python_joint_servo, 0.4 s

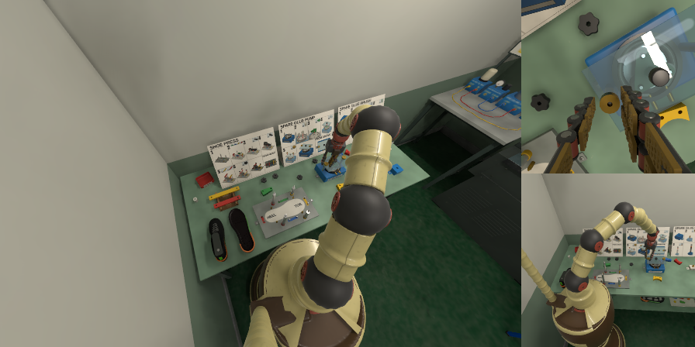R joints 31 38 27 71 0 43 165, 619 -347 148, 0 -1 -100, -26 -97 0, 33. Torso joints 385. Base. Camera 50 174 1014, 54 -10 -84, -18 -98 0
arm.servo_j([0.532, 0.668, 0.465, 1.241, -0.005, 0.759, 2.875])
arm.gripper.move(0.033)
torso.move(0.385)
base.move(0.000, 0.000, 0.000)

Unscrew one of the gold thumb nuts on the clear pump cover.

arm.servo_j([0.529, 0.666, 0.467, 1.243, -0.014, 0.754, 2.885])
arm.gripper.move(0.021)
